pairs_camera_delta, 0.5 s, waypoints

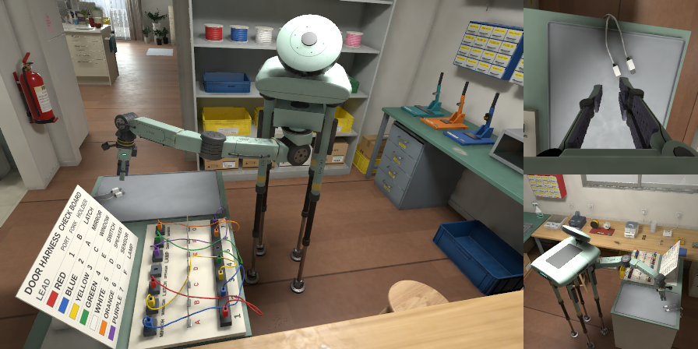R -601 -1 1289, -29 84 45, -32 -53 78, 27. Base. Camera 861, 7 -84 -54

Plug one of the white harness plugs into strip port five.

position x=-57 y=+14 z=+58 rotation rx=-3.8 ry=-26.7 rz=-4.9 | base forward=+0 left=+0 turn_left=+0.0
